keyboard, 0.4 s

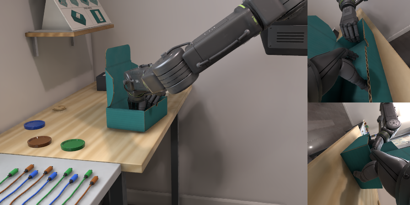R -18 420 1382, -47 88 -8, -27 -23 -94, 4, tips 13 33 103, 17 50 103, 3 49 105, -11 50 102, -23 52 91. L -61 423 1258, -4 100 2, 3 2 -100, 81, tips 12 11 103, 18 -89 104, 3 -90 105, -11 -90 102, -24 -88 86. Base. Camera 1221, -1 28 96, 100 3 0

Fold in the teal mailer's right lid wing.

R> a21 s7 e5 x4 L> a27 s3 e3
